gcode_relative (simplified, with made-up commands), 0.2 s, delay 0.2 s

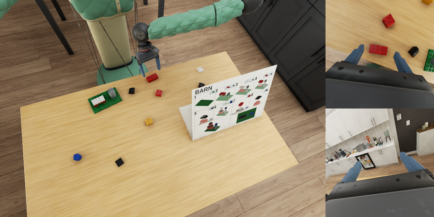R 689 -381 678, 99 15 -7, 14 -98 -14, 110. L 503 103 68, 46 6 -88, 13 -99 0, 85. Camera 1038 -110 857, -35 21 -91, 39 92 6

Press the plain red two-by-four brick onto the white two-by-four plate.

T1 G91 G1 X0.0 Y0.3 Z0.1
T2 G91 G1 X0.7 Y0.7 Z-0.7
